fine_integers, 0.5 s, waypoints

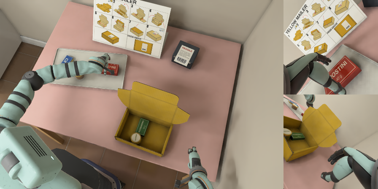R 428 -451 963, 15 7 -99, 90 40 16, 35, tips 13 16 104, 17 63 105, 3 63 105. L 684 152 840, -1 0 -100, -93 -36 0, 80, tips 13 7 104, 18 -86 105, 3 -86 106. Base. Camera 186 -351 2080, 33 19 -93, 49 -87 0
42754,-45053,96299,16684,25516,2163,3478,1276,1574,10439,1741,6285,10541,322,6338,10537,68366,15160,83979,-25913,17757,105,8046,1300,719,10430,1810,-8595,10522,296,-8581,10572,0,0,0

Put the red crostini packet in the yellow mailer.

42725,-45034,96315,16686,25519,2156,3498,1297,1485,10501,1739,6315,10562,325,6257,10539,68374,15125,80549,-25894,17758,65,8048,1305,722,10449,1806,-8591,10523,298,-8598,10570,-1,1,0
